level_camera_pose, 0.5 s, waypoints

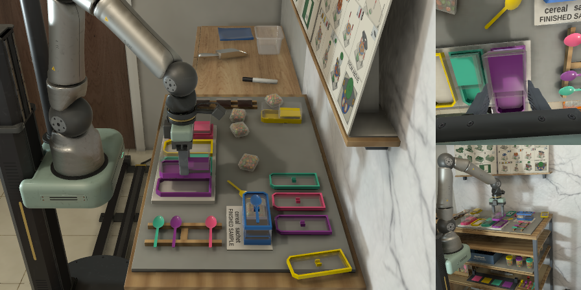R -83 701 1037, 1 100 1, -1 1 -100, 57. Base. Camera 799, 0 53 85, 100 0 0
R479675509501600501499501400057 B500500500

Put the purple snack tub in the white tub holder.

R478682508500600500499500400055
